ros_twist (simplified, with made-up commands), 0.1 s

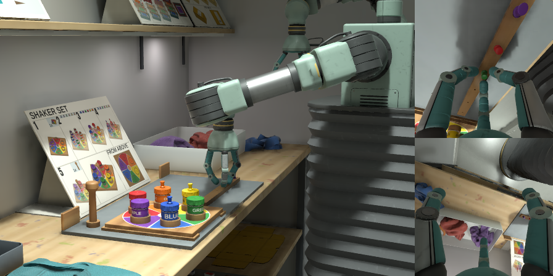R 408 -326 306, 0 0 -100, 0 100 0, 142, tips 0 -82 147, 71 41 147, -71 41 147. L 444 132 39, 0 0 -100, -42 -91 0, 24, tips 0 20 147, 17 -10 146, -17 -10 147. Base. Camera -368 1642 447, 49 -86 -16, -87 -50 0

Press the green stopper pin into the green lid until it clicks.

right_twist: {linear: {x: 0.000, y: 0.000, z: 0.000}, angular: {x: 0.00, y: 0.00, z: 0.00}}
right_gripper: {position: 0.142}
right_thumb: {thumb_x: 0.000, thumb_y: 0.000, thumb_z: 0.000}
right_index: {index_x: 0.000, index_y: 0.000, index_z: 0.000}
right_middle: {middle_x: 0.000, middle_y: 0.000, middle_z: 0.000}
left_twist: {linear: {x: 0.000, y: 0.000, z: 0.000}, angular: {x: 0.00, y: 0.00, z: 0.00}}
left_gripper: {position: 0.015}
left_thumb: {thumb_x: 0.000, thumb_y: -0.025, thumb_z: 0.000}
left_index: {index_x: -0.021, index_y: 0.010, index_z: 0.000}
left_middle: {middle_x: 0.024, middle_y: 0.015, middle_z: 0.000}
cmd_vel: {linear: {x: 0.000, y: 0.000}, angular: {z: 0.00}}
